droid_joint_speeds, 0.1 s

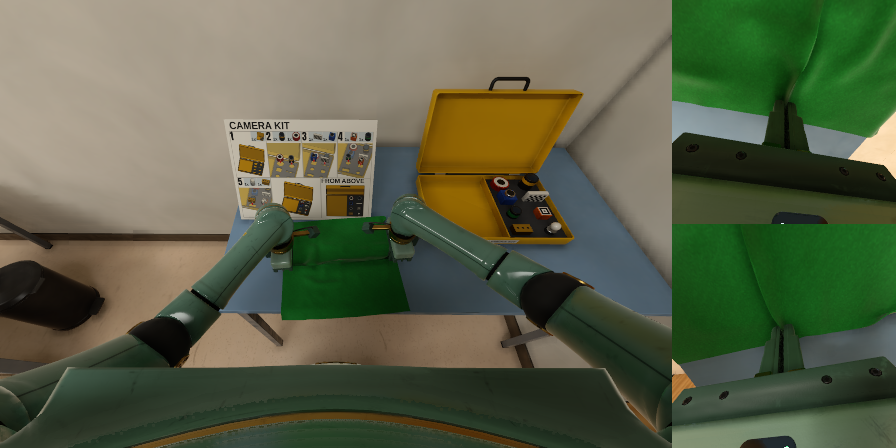R joints 38 22 -58 74 69 -96 -24, 445 -164 14, 1 0 -100, 100 9 1, 2. L joints 23 9 -34 80 54 -111 -18, 418 137 14, 0 1 -100, -100 -9 0, 2. Torso joints 430. Base. Head 0 56. Camera 108 0 676, 56 0 -83, 0 -100 0

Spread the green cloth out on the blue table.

[0.00, 0.00, 0.00, 0.00, 0.00, 0.00, 0.00, 0.97, 0.00, 0.00, 0.00, 0.00, 0.00, 0.00, 0.00, 0.97, 0.000, 0.000, 0.000, 0.00, 0.00, 0.00]
